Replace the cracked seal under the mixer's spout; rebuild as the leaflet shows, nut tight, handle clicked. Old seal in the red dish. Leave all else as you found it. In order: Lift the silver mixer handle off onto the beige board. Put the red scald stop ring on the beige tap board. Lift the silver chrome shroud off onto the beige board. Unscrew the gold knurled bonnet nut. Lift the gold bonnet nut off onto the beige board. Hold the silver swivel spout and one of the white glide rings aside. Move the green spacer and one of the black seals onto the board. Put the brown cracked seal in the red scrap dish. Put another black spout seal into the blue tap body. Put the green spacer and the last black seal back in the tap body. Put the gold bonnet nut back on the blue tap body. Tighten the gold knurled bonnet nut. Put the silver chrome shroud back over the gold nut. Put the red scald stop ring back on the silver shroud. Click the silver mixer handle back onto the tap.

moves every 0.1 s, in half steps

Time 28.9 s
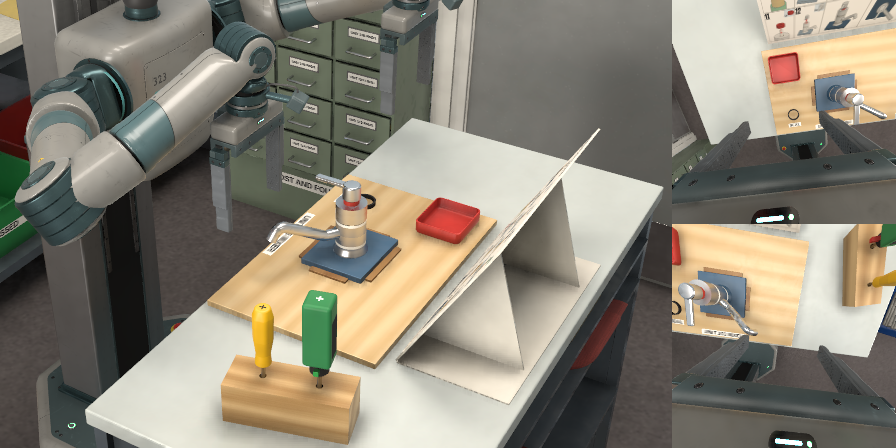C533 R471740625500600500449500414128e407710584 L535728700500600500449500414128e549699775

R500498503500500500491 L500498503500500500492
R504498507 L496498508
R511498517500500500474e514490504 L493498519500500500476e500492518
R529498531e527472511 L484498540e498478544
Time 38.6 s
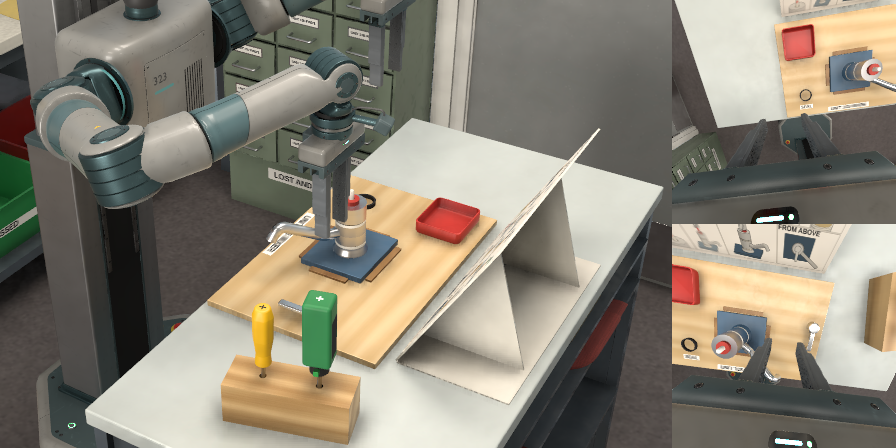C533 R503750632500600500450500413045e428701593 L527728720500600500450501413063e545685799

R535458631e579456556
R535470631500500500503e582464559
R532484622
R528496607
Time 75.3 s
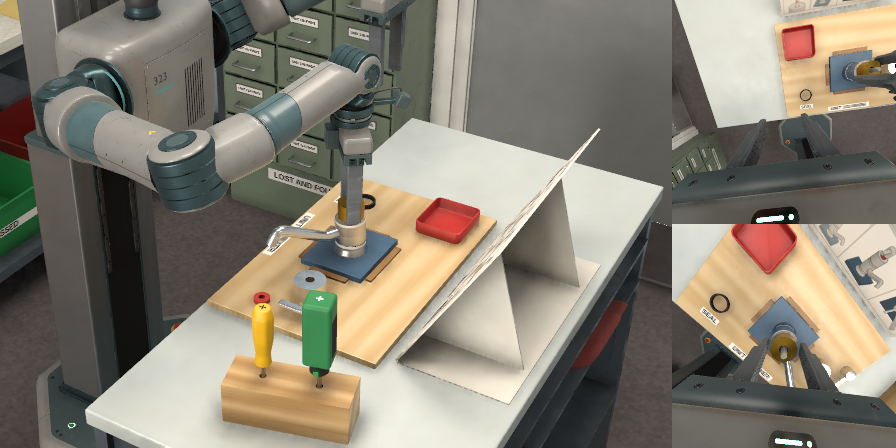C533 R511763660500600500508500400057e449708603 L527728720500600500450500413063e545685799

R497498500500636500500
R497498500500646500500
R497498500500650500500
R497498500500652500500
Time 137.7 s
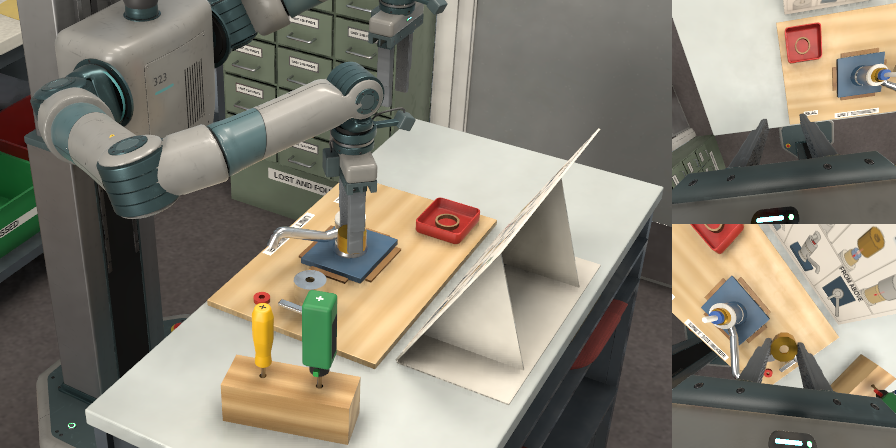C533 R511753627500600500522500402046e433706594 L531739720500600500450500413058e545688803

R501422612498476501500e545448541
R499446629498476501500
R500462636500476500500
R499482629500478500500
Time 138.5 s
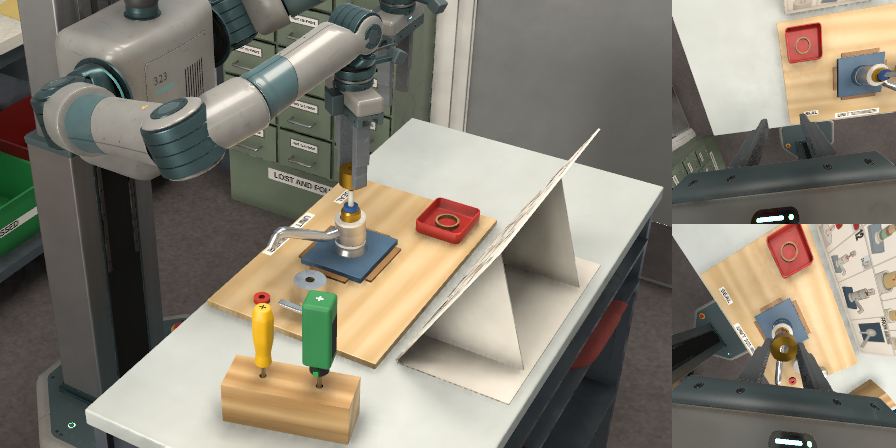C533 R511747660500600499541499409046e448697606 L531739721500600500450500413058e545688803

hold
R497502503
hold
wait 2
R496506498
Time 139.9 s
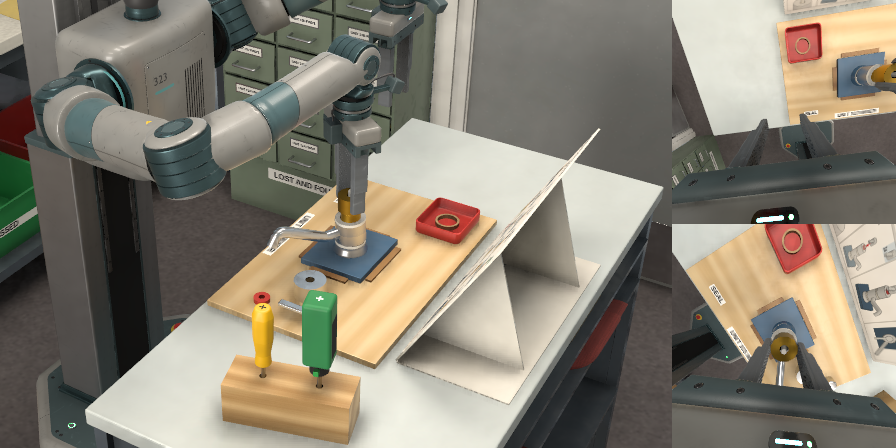C533 R511760660500600500541500409046e448704603 L531739720500600500450500413058e545688803

R498520501500506500500
R497514500500546500500
R497506500500590500500e500490503
R497502500500626500500
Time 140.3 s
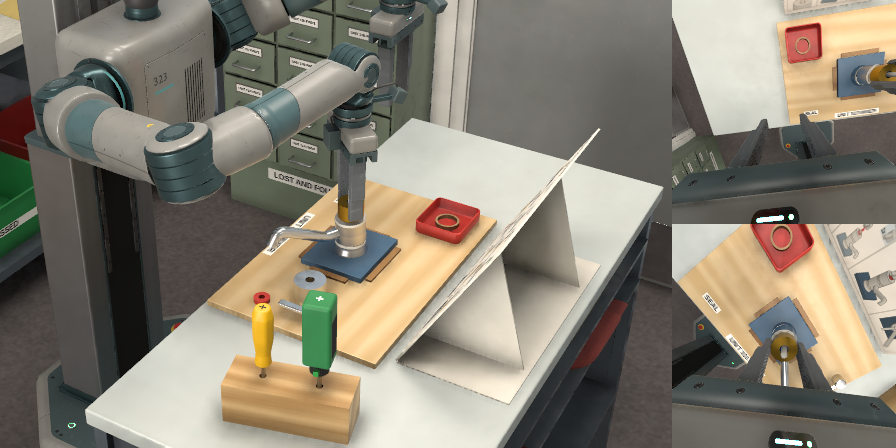C533 R511763660500600500530500405046e448705603 L531739720500600500450500413058e545688803

R497500500500644500500e494472505
R497500500500650500500
R499500498500650500500
R499500498500650500500e491468505
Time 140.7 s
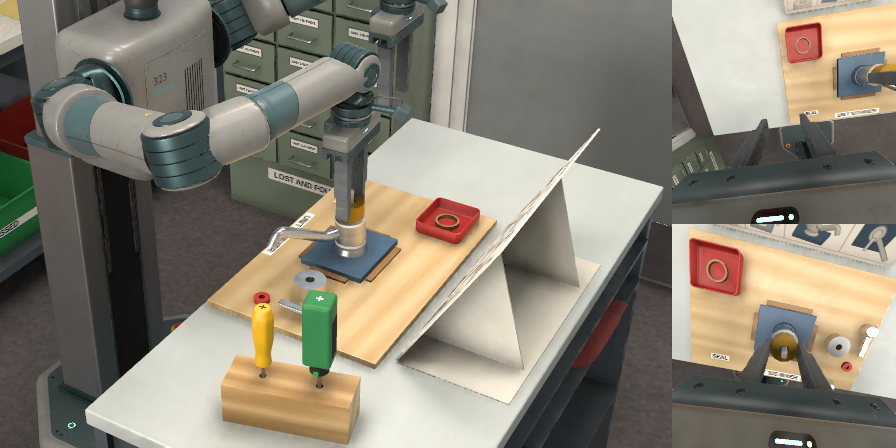C533 R511763660500600500446500416046e447701604 L531739721500600500450500413058e545688803

R497500497500652500500
R497500497500652500500
R497500497500652500500e494470508
R497500497500652500500
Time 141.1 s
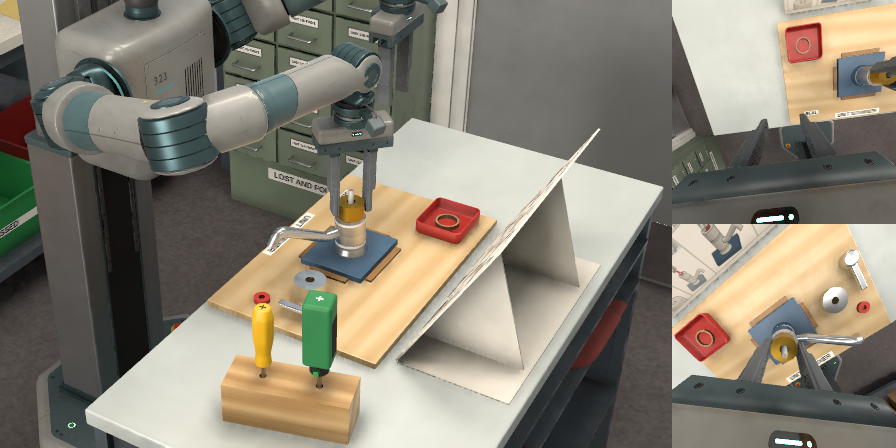C533 R511763660500600500401500483046e446695605 L531739721500600500450500413058e545688803

R495500497500652500500e491464511
R495500497500652500500
R495500497500652500500
R495500497500652500500e492460515
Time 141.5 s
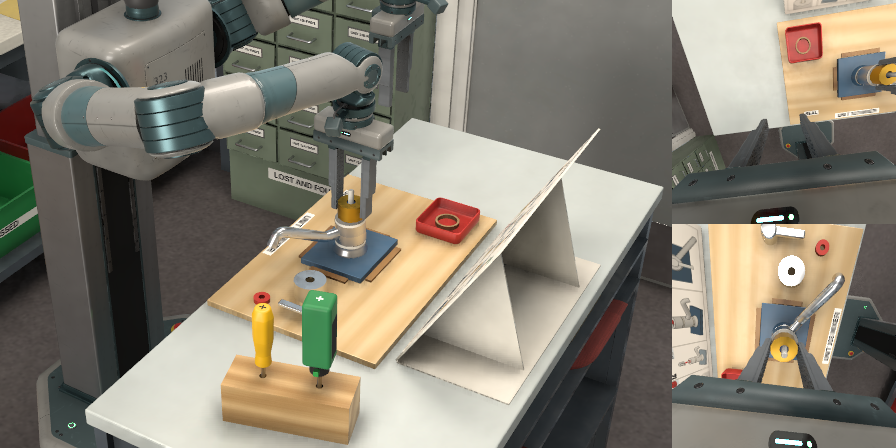C533 R511763660500600500421500562046e445689607 L531739721500600500450500413058e545688803

R493500498500652500500
R493500498500650500500
R493500498500650500500e494458521
R493500498500650500500
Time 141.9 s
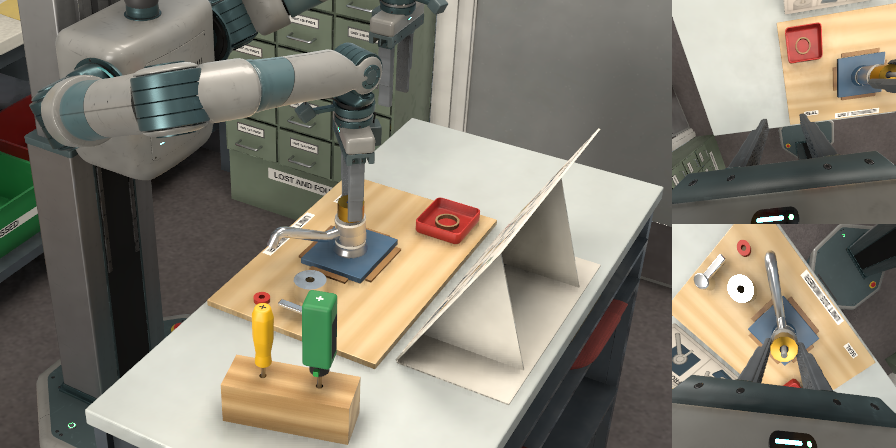C533 R511763660500600500493500600046e443683610 L531739721500600500450500413058e545688803

R492500499500652500500
R492500499500652500500e496454529
R493500501500652500500
R493500501501652502500
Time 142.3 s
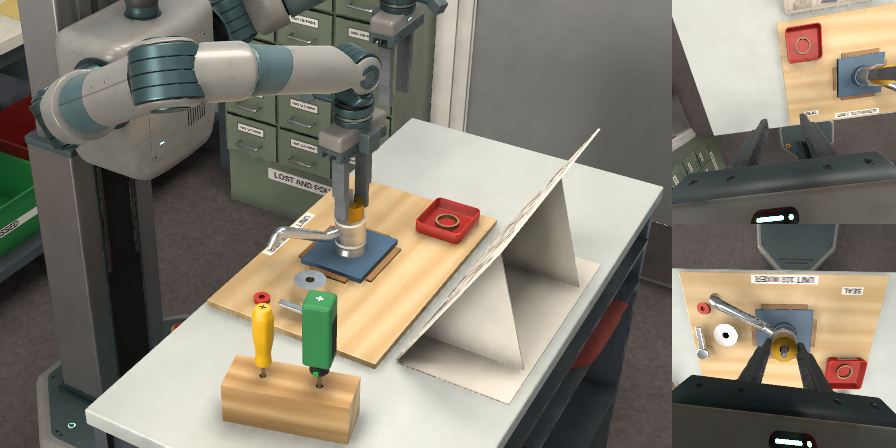C533 R511763660500600500569500572046e442675614 L531739720500600500450500413058e545688803

R493500501501644502500e498454538
R493500501500606500500
hold
hold
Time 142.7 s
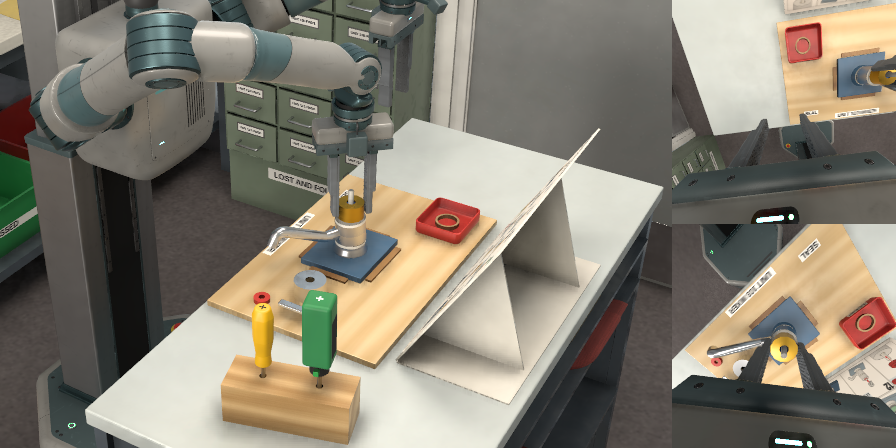C533 R511763660500600500599500516046e441668619 L531739720500600500450500413058e545688803

hold
R494500502500502500500
hold
hold
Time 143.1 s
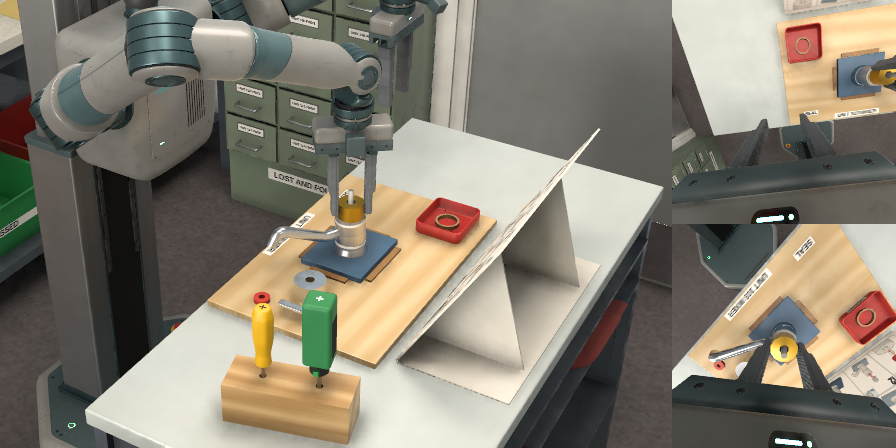C533 R511763660500600500599500513046e441668619 L531739720500600500450500413058e545688803

R497498500
hold
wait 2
R497498500500500500514
R497498500500500500511
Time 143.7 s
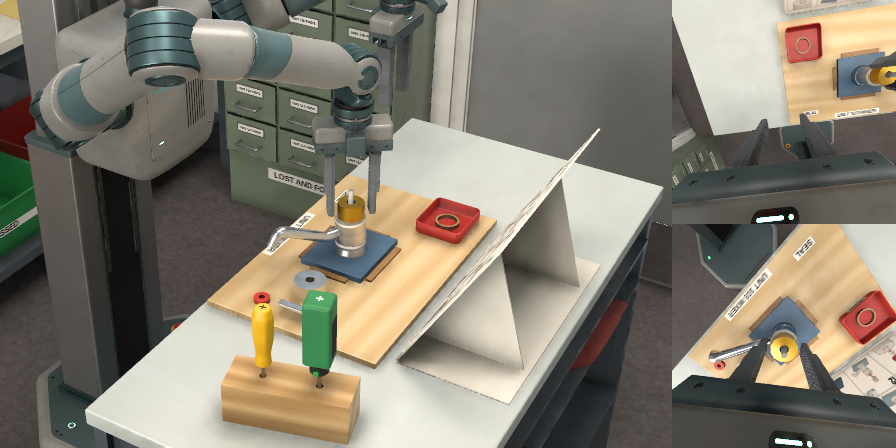C533 R511763660500600500599500513060e441668619 L531739720500600500450500413058e545688803

hold
hold
R497498503500482500500
R497500503500440500500
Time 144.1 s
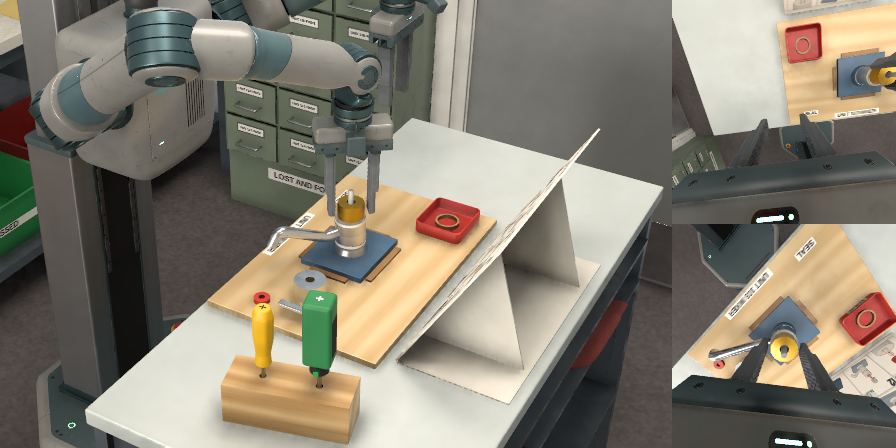C533 R511763660500600500599500517057e441668619 L531739720500600500450500413058e545688803

R494502502500396500500
R496502501500366500500
R497500500500354500500e511554467
R497500500500350500500
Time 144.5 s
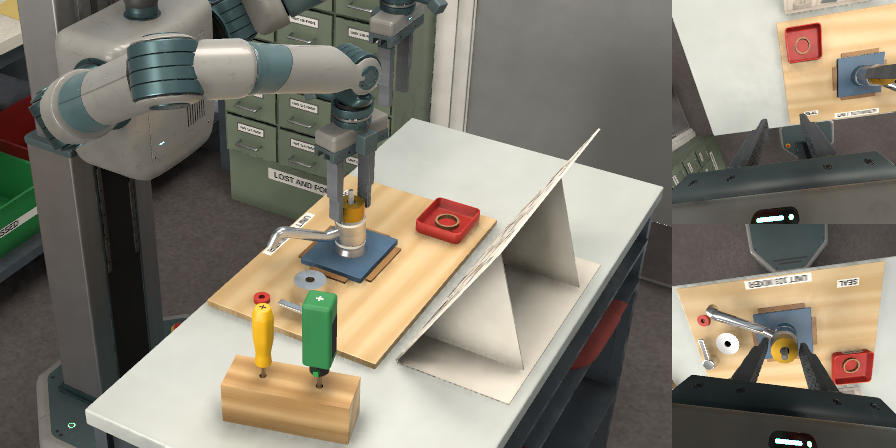C533 R511764660500600500564500577057e442675614 L531739720500600500450500413058e545688803

R497500500500350500500
R498498501500350500500e512550474
R499498498500350500500
R499498498500348500500
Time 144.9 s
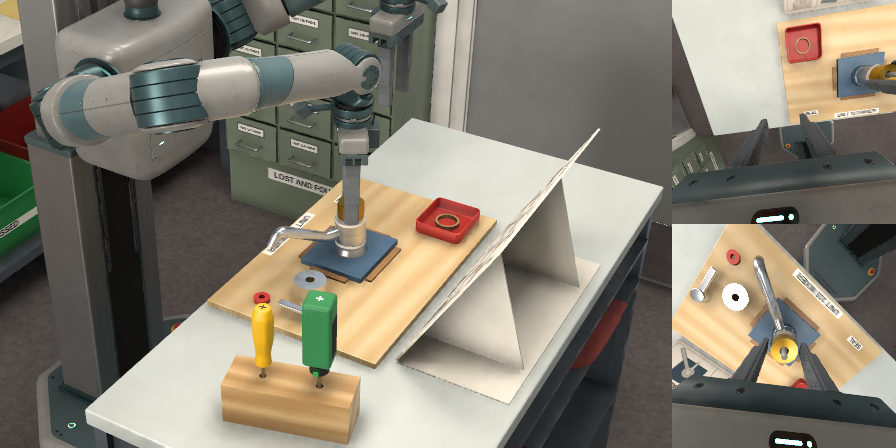C533 R511763660500600500486500599057e443682610 L531739720500600500450500413058e545688803

R497500500500348500500e511546483
R498500501500348500500
R498498501500350500500
R498498501500350500500e512542487
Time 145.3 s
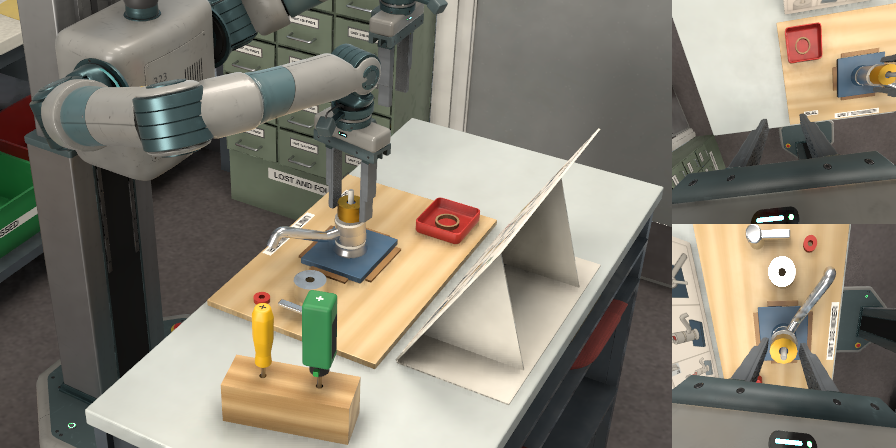C533 R511764660500600500417500556057e445689607 L531739720500600500450500413058e545688803

R497498500500350500500
R497500500500348500500
R497500500500348500500e511538491
R498498501500348500500
